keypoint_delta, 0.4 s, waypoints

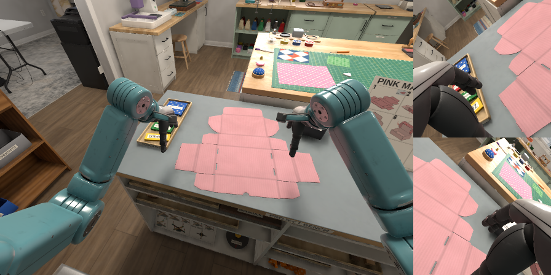R 252 387 383, 0 100 0, 28 0 96, 96, tips 15 -12 123, 21 106 124, 4 106 125. L -120 415 422, 5 100 -6, -14 -5 -99, 96, tips 15 12 123, 21 -106 124, 4 -106 125. Base. Head 16 45. Camera 1387, 0 71 71, 100 0 0

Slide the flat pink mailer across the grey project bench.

R505500504 L561509575490494489482506489 B500500500
